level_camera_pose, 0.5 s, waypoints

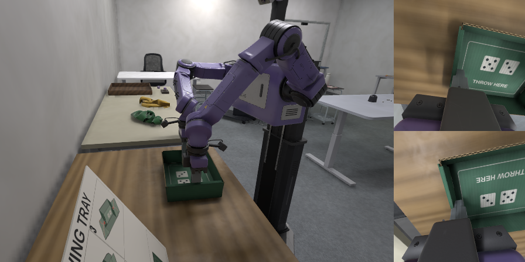R -31 446 867, -1 100 -3, 20 -2 -98, 0. L 13 447 648, -1 100 2, -19 -2 98, 0. Base. Camera 495, 1 36 93, 100 -4 0
R492612467499600497520498402000 L503612412499600502481498598000 B500500500

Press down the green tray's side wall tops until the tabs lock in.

R492617468499600500520500402000 L504617410500600500480500598000
